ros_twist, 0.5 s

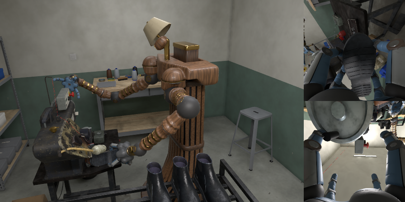R 774 -258 1285, 19 98 -1, -69 14 71, 195, tips 0 -114 177, 110 0 179, 0 110 179, -110 0 179. L 503 257 948, 41 -77 -49, -55 22 -80, 97, tips 0 75 178, 38 -10 178, 0 -41 179, -76 10 179. Base. Camera 634 1615 1823, -26 -90 -36, -96 29 -4

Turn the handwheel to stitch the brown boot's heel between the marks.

right_twist: {linear: {x: -0.016, y: 0.001, z: 0.008}, angular: {x: 0.00, y: 0.00, z: 0.00}}
right_gripper: {position: 0.195}
right_thumb: {thumb_x: 0.000, thumb_y: 0.005, thumb_z: 0.001}
right_index: {index_x: 0.000, index_y: 0.000, index_z: 0.000}
right_middle: {middle_x: 0.000, middle_y: 0.000, middle_z: 0.000}
right_ring: {ring_x: 0.000, ring_y: 0.000, ring_z: 0.000}
left_twist: {linear: {x: -0.002, y: 0.000, z: 0.001}, angular: {x: 0.00, y: 0.00, z: 0.00}}
left_gripper: {position: 0.082}
left_thumb: {thumb_x: 0.000, thumb_y: 0.000, thumb_z: 0.000}
left_index: {index_x: 0.000, index_y: 0.000, index_z: 0.000}
left_middle: {middle_x: 0.000, middle_y: 0.000, middle_z: 0.000}
left_ring: {ring_x: 0.000, ring_y: 0.000, ring_z: 0.000}
cmd_vel: {linear: {x: 0.000, y: 0.000}, angular: {z: 0.000}}
